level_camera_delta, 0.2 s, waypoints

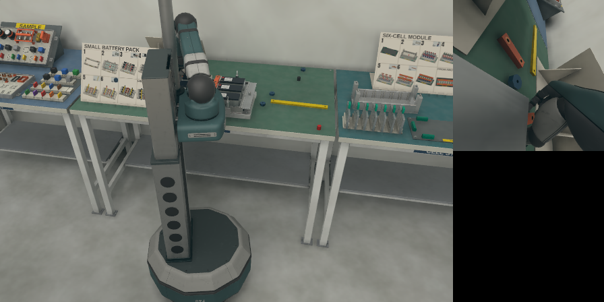R -265 1093 2036, 33 89 33, -71 0 70, 28, tips 15 17 124, 15 76 125, 6 43 74. Base. Camera 1947, -1 63 78, 100 1 0

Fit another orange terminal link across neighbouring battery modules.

R500501500500500500498t500503500i500497500m500500500 B500500500
